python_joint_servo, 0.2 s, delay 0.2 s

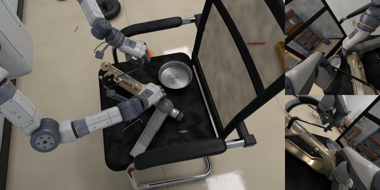R joints 16 30 -19 80 68 -46 -48, 499 -161 487, 19 16 -97, 70 66 25, 35, tips 15 21 124, 20 73 125, 4 68 126, -12 65 121, -27 68 109. L joints 59 24 -89 97 15 -54 68, 484 -47 560, 20 -11 -97, -88 43 -23, 0, tips 21 -44 80, 19 -40 121, 6 -44 75, -10 -40 66, -23 -39 60. Torso joints 300. Camera 426 -604 1312, 4 49 -87, 98 -20 -7
right.servo_j([0.275, 0.517, -0.329, 1.396, 1.178, -0.803, -0.831])
right.gripper.move(0.035)
right.move_thumb(0.015, 0.021, 0.124)
right.move_index(0.020, 0.073, 0.125)
right.move_middle(0.004, 0.068, 0.126)
right.move_ring(-0.012, 0.065, 0.121)
right.move_little(-0.027, 0.068, 0.109)
left.servo_j([1.037, 0.411, -1.562, 1.695, 0.261, -0.947, 1.186])
left.gripper.move(0.000)
left.move_thumb(0.021, -0.044, 0.080)
left.move_index(0.019, -0.040, 0.121)
left.move_middle(0.006, -0.044, 0.075)
left.move_ring(-0.010, -0.040, 0.066)
left.move_little(-0.023, -0.039, 0.060)
torso.move(0.300)

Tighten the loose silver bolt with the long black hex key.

right.servo_j([0.271, 0.506, -0.332, 1.371, 1.203, -0.797, -0.868])
right.gripper.move(0.020)
right.move_thumb(0.014, 0.049, 0.116)
right.move_index(0.020, 0.056, 0.121)
right.move_middle(0.005, 0.060, 0.122)
right.move_ring(-0.012, 0.062, 0.121)
right.move_little(-0.027, 0.067, 0.109)
left.servo_j([1.033, 0.348, -1.562, 1.642, 0.263, -0.949, 1.184])
left.move_thumb(0.022, -0.045, 0.081)
left.move_index(0.015, -0.056, 0.127)
left.move_middle(0.006, -0.043, 0.075)
